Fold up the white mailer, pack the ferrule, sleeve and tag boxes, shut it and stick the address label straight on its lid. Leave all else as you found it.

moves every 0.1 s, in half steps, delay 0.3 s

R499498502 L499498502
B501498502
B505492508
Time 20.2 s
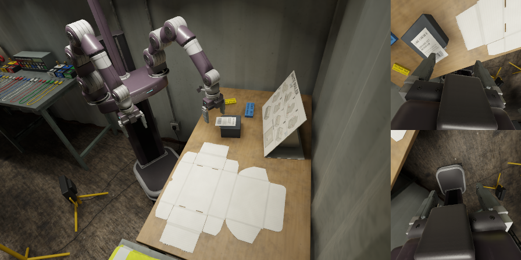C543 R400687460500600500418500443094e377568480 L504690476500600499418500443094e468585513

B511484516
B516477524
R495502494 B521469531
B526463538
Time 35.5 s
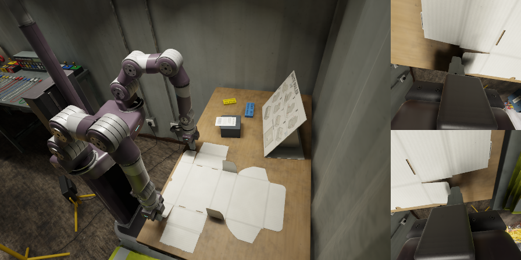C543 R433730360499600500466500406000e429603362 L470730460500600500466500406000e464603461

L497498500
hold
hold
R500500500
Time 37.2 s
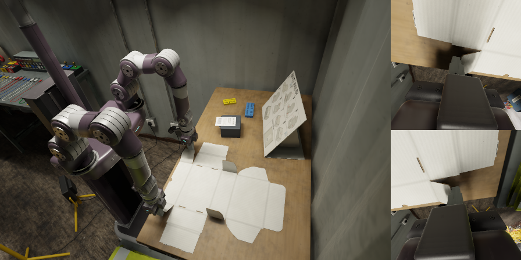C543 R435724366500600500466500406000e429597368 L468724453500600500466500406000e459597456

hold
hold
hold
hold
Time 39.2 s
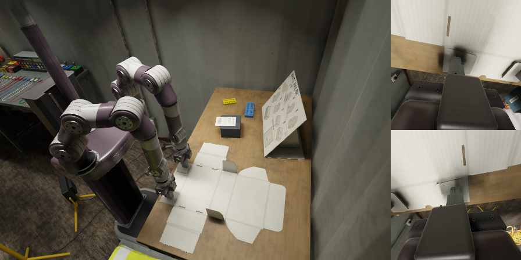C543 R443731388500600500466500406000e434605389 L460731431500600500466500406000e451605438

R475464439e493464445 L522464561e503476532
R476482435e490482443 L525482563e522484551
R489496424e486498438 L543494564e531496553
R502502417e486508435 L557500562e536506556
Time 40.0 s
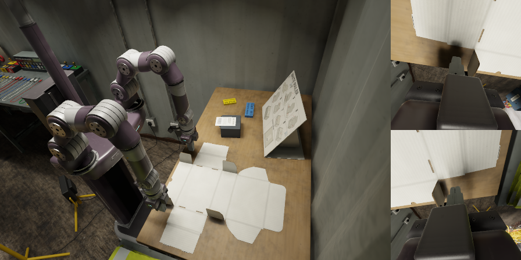C543 R439720365501600500466500406000e426594370 L471720451500600500466500406000e457594457

R520512415 L570512549
R527520420 L572518543
R535526426 L576526536
R537528433 L571528528
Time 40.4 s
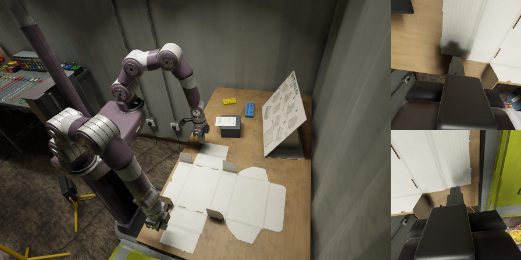C543 R441721346501600501466501406000e423597357 L486721464500600499466499406000e463597468

R522518459 L543518516
L512506507
R498498499 L500498503
R497498500
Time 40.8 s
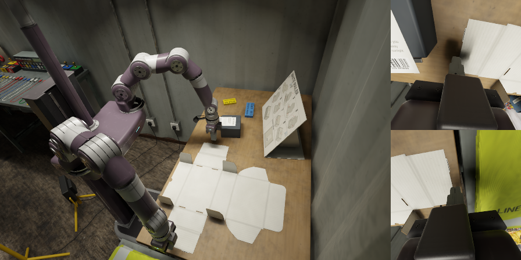C543 R449726329500600501466501406000e424606348 L502726472499600500466500406000e470607475

R500502500 L500502500
R502520501 L505522496
R502536504 L506540495
R502530504 L504534495
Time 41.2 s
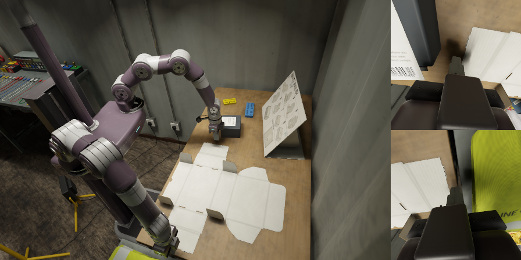C543 R450727328500600500466500406000e425608347 L503727473500600500466500406000e471608475

R501516506 L498516496
R501504508 L496504492
R502502514 L494504488
R503502512 L494504491
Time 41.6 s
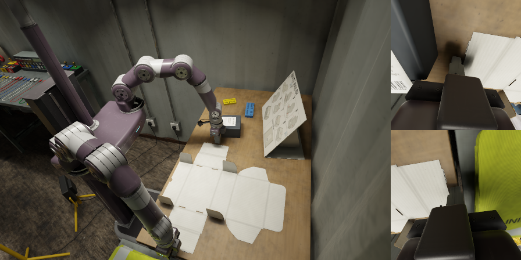C543 R450733328500600500466500406000e426613347 L505733472499600500466500406000e472614474

R501502508 L495504494
R501500506 L495500494
R500496503 L495498494
R500492503 L497494498
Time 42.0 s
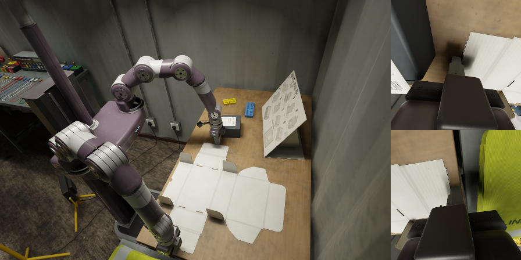C543 R451733330500600500466500406000e427613348 L504733471501600500466501406000e472614473

R498484503 L497486498
R498474506 L495474496
R499466512 L493464492
R504460518 L491460486
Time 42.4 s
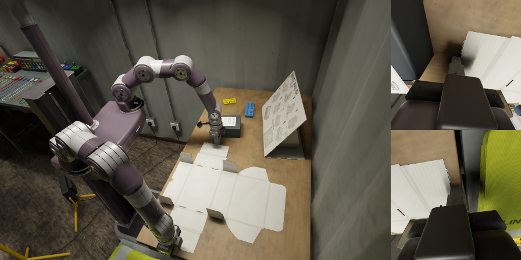C543 R451733330500600500466500406000e427612348 L504733470500600500466501406000e472613473

R507458525 L489456477
R509460532 L487460471
R508466533 L487466471
R502480514 L494480488
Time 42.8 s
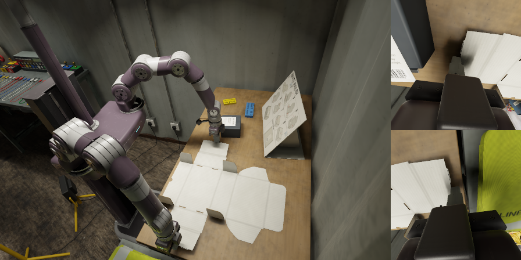C543 R452726332501600499466499406000e426606350 L503726468501600501466501406000e470607472

R493498490 L502496511
R489524474 L507522525
R487546471 L509548532
R485558469 L511560533
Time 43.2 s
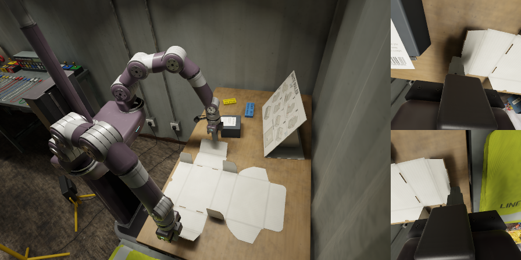C543 R453719336500600499466499406000e426600355 L502719464500600501466501406000e467601469

R485556469 L509556532
R491534481 L505532521
R495510494
L499498502
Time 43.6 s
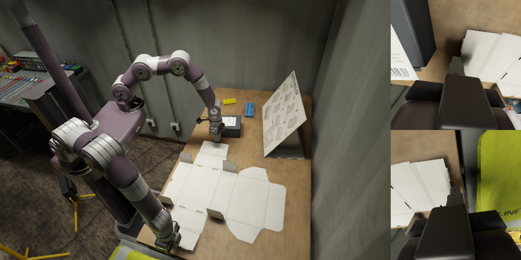C543 R451728330500600500466500406000e426608349 L504728470500600500466500406000e471609473

hold
hold
hold
hold
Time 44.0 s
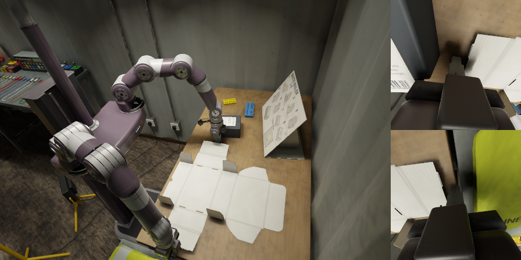C543 R450732327500600500466500406000e426612346 L505732473500600500466500406000e472613475

hold
hold
R502496514 L492498487
R507494525 L488494476
R507482525 L489480477
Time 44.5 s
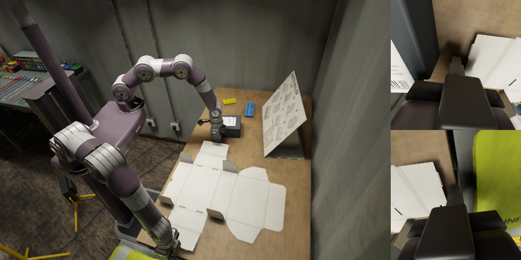C543 R450732327500600500466500406000e426612346 L505732473500600500466500406000e472613475

R505466521 L490468480
R507460525 L488462476
R507464530 L486464472
R510470537 L483470465
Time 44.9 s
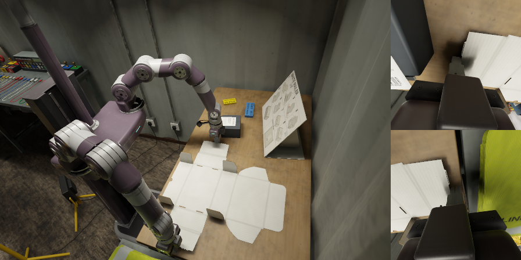C543 R451730331501600500466500406000e427610349 L504730469500600500466500406000e471611472

R512478544 L481478459
R516488552 L478488449
R518498556 L477500443
R518506556 L478506446
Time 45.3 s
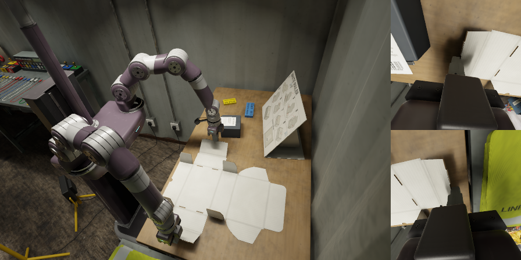C543 R453721336501600499466499406000e426602354 L502722464501600501466501406000e468604469

R515516553 L476518448
R512524544 L478526456
R511530536 L483534465
R510534527 L486548475
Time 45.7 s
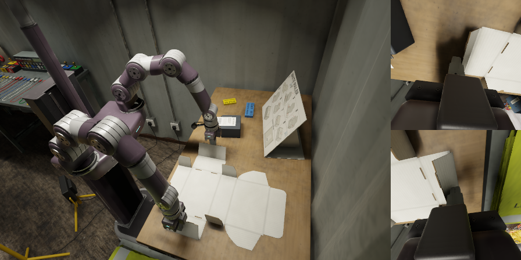C543 R458721348500600499466499406000e430601362 L498721452500600501466501406000e465602461

R503500500500500500500 L503502502500500500510
L505502506499500502505
hold
hold
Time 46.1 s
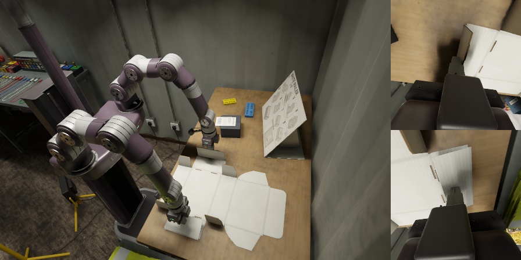C543 R459727356501600499466500406000e434606366 L495722444501600500466500406000e464604456

hold
hold
R500516510 L492526494
R503532520502500501500 L486552489
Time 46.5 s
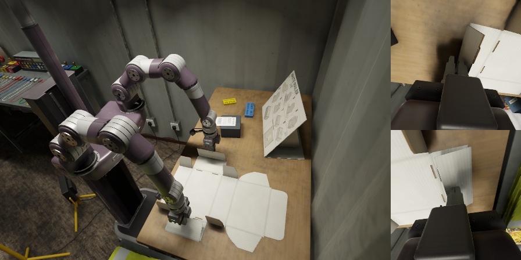C543 R460725354500600499466499406000e433604366 L496723445500600500466500406010e464604456

R503534517 L487548491
R501522508 L494528495
R498492499 L498500503
R496466489 L501474516
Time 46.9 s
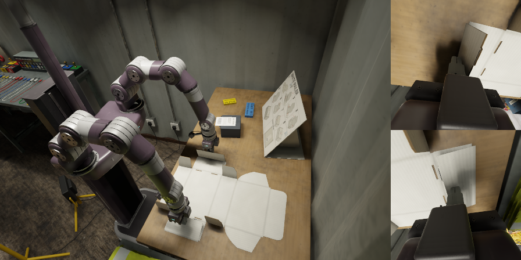C543 R460729356500600500466500406000e434607367 L495728444500600500466500406000e465608455

R488450469 L509454534
R478450449 L516448552
R473464438 L522462561
R477478441 L522476558
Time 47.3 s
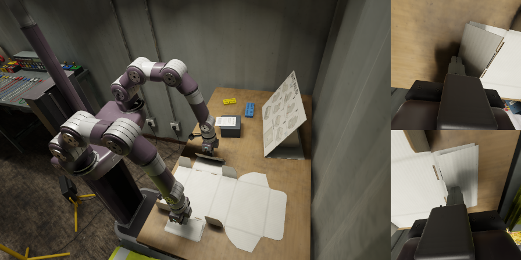C543 R460728356500600500466500406000e434606366 L494728444500600499466500406000e465608455

R487464461 L514464538
R496446489500500500540 L503446512503500500540
R502450514500500500540 L493450490503500500540
R506464529499500502540 L486464475500500500540
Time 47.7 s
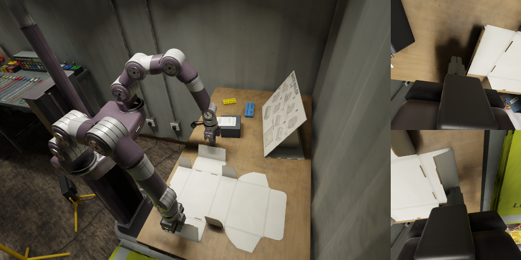C543 R455720344500600500466500406000e428600359 L499720456501600499466499406000e466601464

R506482522499500502520 L490482480500500500525
R503494510500500500500
hold
hold
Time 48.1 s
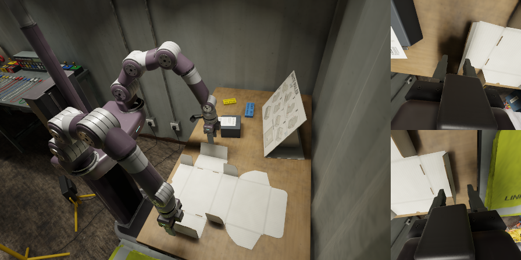C543 R456710345500600500466500406057e425593362 L498710455501600500466500406044e461594464

L497498500
hold
hold
hold
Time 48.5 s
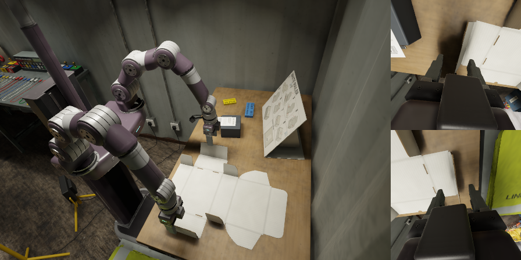C543 R457709346500600500466500406060e425592363 L498709454501600500466500406060e461593464

R498544493514504495496 L499522487492502504496
R498582489527506490460 L500544473485504507500
R499562487519504491460 L501552466484502505500
R499520494506500495460 L499548467484502505500
